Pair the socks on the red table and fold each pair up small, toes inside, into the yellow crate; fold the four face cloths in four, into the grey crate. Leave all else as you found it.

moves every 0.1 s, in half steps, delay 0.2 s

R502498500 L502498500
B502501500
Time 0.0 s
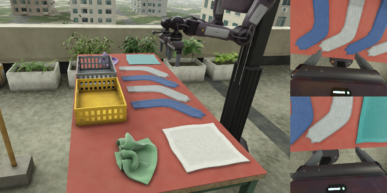C528 R543615652500600500474500596110e633560658 L547598550500600500474500596110e637555552

B508504500
B515508500
B523512500
B529516500
B535519500
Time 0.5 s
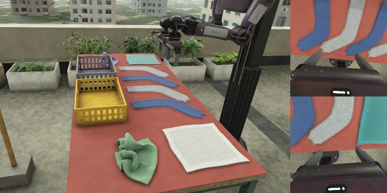C528 R540615649500600500474500596110e630560656 L544598548500600500474500596110e634555550

B540521500
B545523500
B547525500
B549526500
B549526500
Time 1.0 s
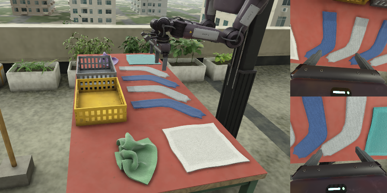C528 R524615634500600500474500596110e613560640 L527598532500600500474500596110e617555534

B549526499
B547526499
B545524500
B541521500
B536519500
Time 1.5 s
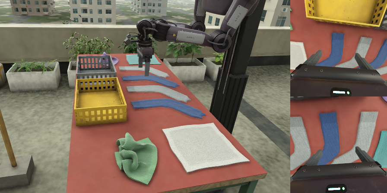C528 R499615610500600500474500596110e592560619 L503598509500600500474500597110e595555513

B530516500
B524513500
B517509500
B509505500
L505498503
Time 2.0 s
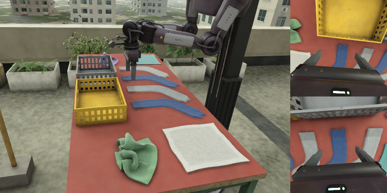C528 R485615597500600500474500596110e576560604 L488598495500600500474500597110e579555498

hold
hold
hold
hold
hold
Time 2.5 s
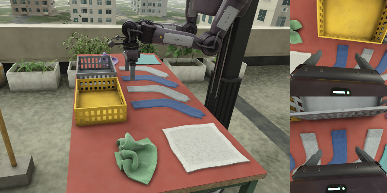C528 R485615596500600500474500596110e574560603 L488598495500600500474500597110e578555497

hold
hold
hold
R502500500 L502500500
R500512500e494514501 L502512500e494512499
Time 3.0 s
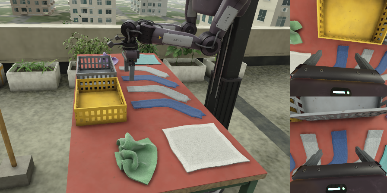C528 R484615596500600500474500596110e574560603 L487598495500600500474500597110e577555497

R500528500e494532501 L501530498e496530499
R502544500e496542501 L502544500e496540499
R502550500e497542503 L502550500e498540499
R504544499e496540501 L502544500e498540499
R504538499e496540499 L504540499e496538499
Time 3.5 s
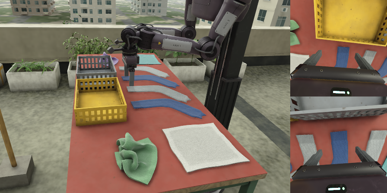C528 R484623596500600500474500596110e574565603 L487606495500600500474500597110e577561496

R502538500e494540499 L504538499e496538499
R502532500e496540499 L502532500e496538501
R502518500e497532497 L502518500e494530501
hold
hold
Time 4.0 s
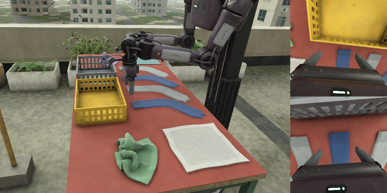C528 R484634596500600500474500596110e574577603 L487617495500600500474500597110e577572496

R502498500
hold
R502498500500500500497 L502500500500500500497
L510500510500502500500
R500500500500500500491 L524498525500508500491
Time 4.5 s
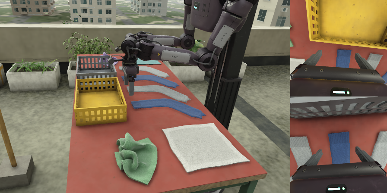C528 R484634596500600500474500596110e574578603 L487617495500600500474500597110e577574497

L541500546500514500500
R502498500500500500490 L502498500500500500494
R504498499
L491498486
hold
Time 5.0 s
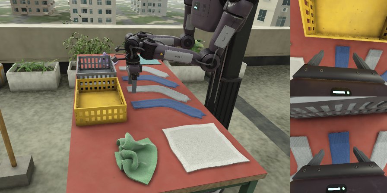C528 R484634596500600500474500596096e573578602 L491617499500600500478500598096e580575498

hold
R504498501500500500495 L506498501498500500495
L513502505496498501500
R502498500500500500495 L525504509492496502495
L537506516490502502500
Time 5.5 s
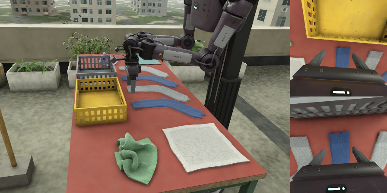C528 R484634596501600500474500596091e574578602 L490617498500600499476501597091e580575497

R502498500500500502497 L543506525492510502497
R500500502 L543506537495518503500
R500502502500500500497 L542506548497522505497
R499502502 L544506558499524504500
L546506567499526504500
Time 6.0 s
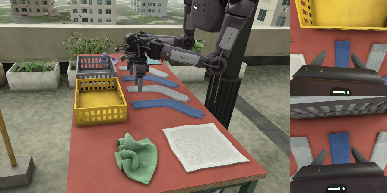C528 R484634596500600500474500596080e574578603 L500619505497600492485507599080e589577494

R499500502 L549508571499524504500
R500502502500500502495 L550508573499522504495
R500502502 L550508573499522504500
R500502500500500500497 L550508573499522504497
R498502500 L549510571499522504500
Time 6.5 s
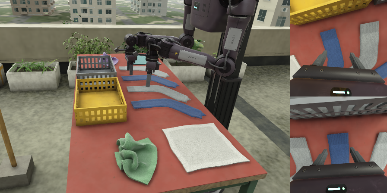C528 R483635597500600500474500596075e573578603 L513621524491599492507509599075e599578491

R500502500500500500497 L549510571501522504497
R500502500 L549510571503524503500
R502502500500500502497 L549510571505524503497
R502502500 L552512572506524501500
R502502500500500500497 L552514572506524499497
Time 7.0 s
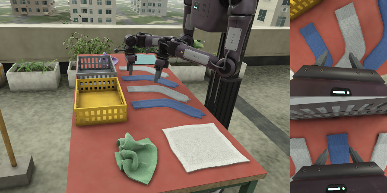C528 R483636597500600500474500596066e572578603 L527624544485599495529509595066e600578486

R502502500 L552516572506524499500
R502502500500500500497 L552516572506524501497
R502502500 L551518568506524501500
R504502499500500500497 L545518563506524501497
R504504499 L539518555506524499500
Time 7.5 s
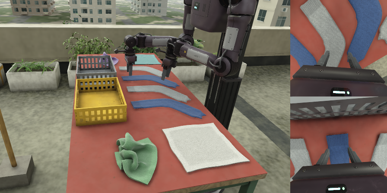C528 R483637597500600500474500596060e572578604 L541629564485599503550505587060e599578488

R502506500 L531520544506524499500
R501510498 L521534536506520501500
R501516498 L511546528504514501500
R502522500 L504546518
R502524500500500500497 L502540510502500500497
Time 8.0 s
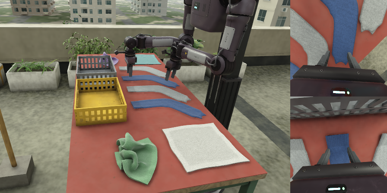C528 R483639597500600500474500596057e572578604 L548635577486599510566501575057e596578491

R501514498500500500497 L503524503502500500497
hold
hold
L501498498500500500497
hold
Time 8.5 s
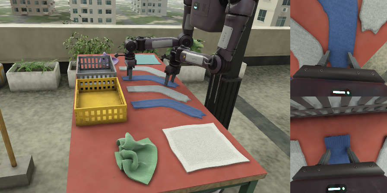C528 R483643597500600500474500596054e572578605 L549643580487598512568500573054e593578492

hold
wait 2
L504498499
R503496497 L506498499
hold
hold
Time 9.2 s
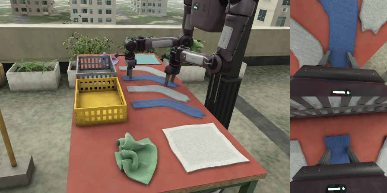C528 R483643597500600500474500596054e572578605 L549643580487598512568500573054e593578492

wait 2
R502502500 L502502500
R502504500 L502504500
R501506498 L500504500
R501506498 L500504500
R502504500 L502504500
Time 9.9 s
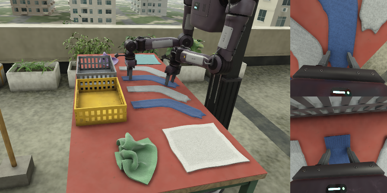C528 R483644597500600500474500596054e572578605 L549644580487598512568500573054e593578492

R502504500 L502504500
R504504499 L502504500
R504504499 L502506500
R502506500
R502506500500500500490 L502506500500500500490
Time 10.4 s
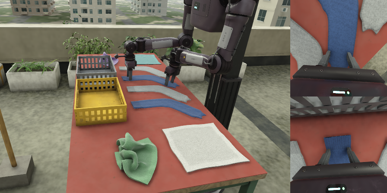C528 R483645597500600500474500597054e572578606 L549645580487598512568500573054e593578493

R504504499500500500490 L502504500498500500490
R504504499500500500490 L501504498498500500490
L501506498500500500497
L501506498500500500504
L501504498
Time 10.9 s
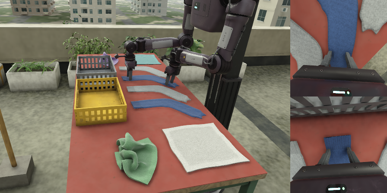C528 R483645597500600500474500597054e572578606 L549645580487598512568500573044e593578493

R502506500500500500490
R502506501500500500504
R504504501 L501506498
hold
hold
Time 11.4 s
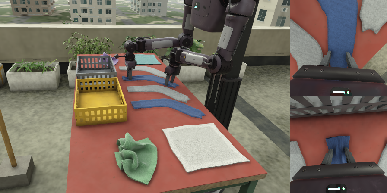C528 R483645597500600500474500597039e571578606 L549645580487598512568500573048e593578493

hold
R502504500500500500490 L501504498500500500490
R502506500500500500490 L501504498500500500490
R504504499500500500490 L501506498498498500490
hold
R502504501500500500503 L501506498500500500500
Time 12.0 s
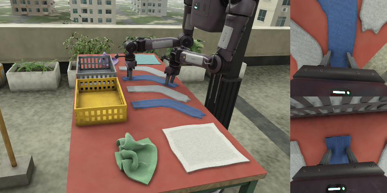C528 R483645597500600500474500597046e572578606 L549645580487598512568500573048e593578493

hold
R504506499500500500495 L503504497500500500494
R504504499
L501506498
hold
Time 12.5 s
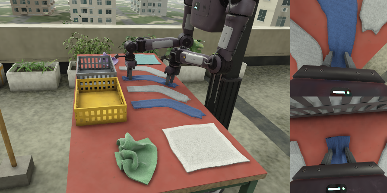C528 R483645597499600500474500597041e572578606 L549645580487598512568500574038e593578493

R504506499500500500490
hold
R504504499500500498494 L501506496498500500493
hold
R502506500
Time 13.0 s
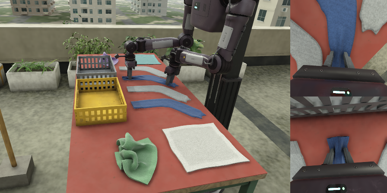C528 R483645597499600500474500597031e572578606 L549645580487598512568500574032e593578493

hold
R504504499500500500493 L503506497500500500493
hold
hold
R504506501
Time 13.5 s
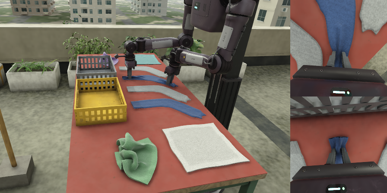C528 R483645597500600500474500597019e571578606 L549645580487598512568500573019e593578493

R504506501500500500493 L501506496498500500492
hold
R504504499 L501504496500500500503
hold
R504506499502500500495 L501506498498500500496
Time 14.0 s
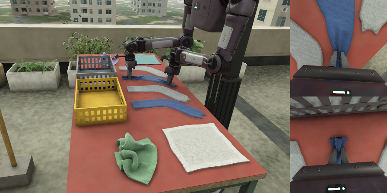C528 R483645597500600499474500597012e572578606 L549645580487598512568500573011e593578493

hold
R504506499500500500503
hold
R504504499 L503504497
hold
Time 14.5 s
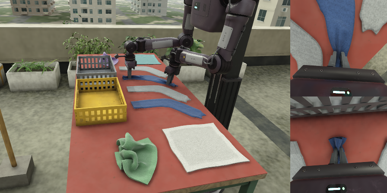C528 R483645597500600500474500597006e572578606 L549645580487598512568500573014e593578493

R504506499500498500495
hold
R504504499
L501506496
hold
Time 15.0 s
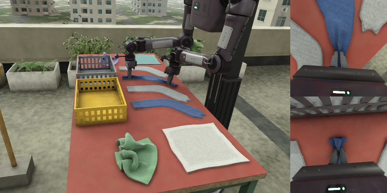C528 R483645597499600500473500596007e572578606 L549645580487598512568500573006e593578493

hold
hold
hold
hold
hold
L503504497
hold
hold
L503506497
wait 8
L503504495
hold
L501506498
hold
hold
hold
L503504497
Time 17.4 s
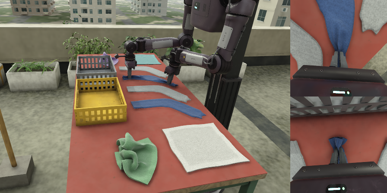C528 R483645597499600500473500596004e572578606 L549645580487598512568500573006e593578493

hold
L501506498
hold
hold
hold
L503504497
hold
L501506498
hold
hold
hold
hold
L503504497
hold
L501506498
hold
hold
hold
L503504497
hold
hold
L501506498
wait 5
Re490500509
Re483498514
